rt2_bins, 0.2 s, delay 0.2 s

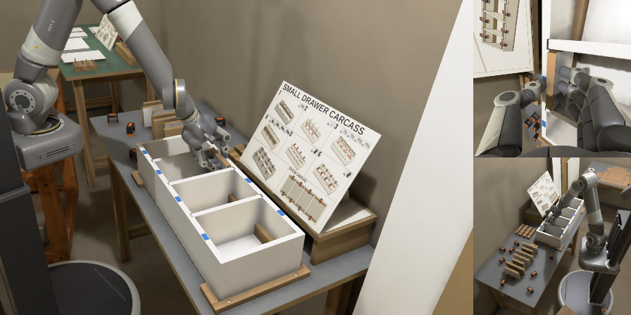R 462 -370 146, 51 -15 -85, -81 24 -53, 18, tips 0 -22 177, 30 20 178, 0 19 178, -30 19 178. Base. Camera -378 -1221 835, 64 58 -50, 69 -72 5

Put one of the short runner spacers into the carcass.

0 127 128 128 127 126 127 224 128 122 130 128 132 129 128 131 129 128 131 129 128 128 128
